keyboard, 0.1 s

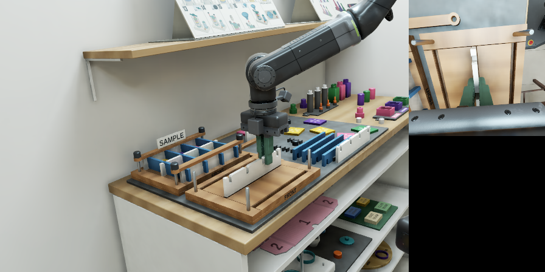R 123 344 855, 0 100 0, 72 0 -69, 7. Base. Camera 414, -3 30 95, 100 9 0

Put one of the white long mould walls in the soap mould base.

> f3 x7
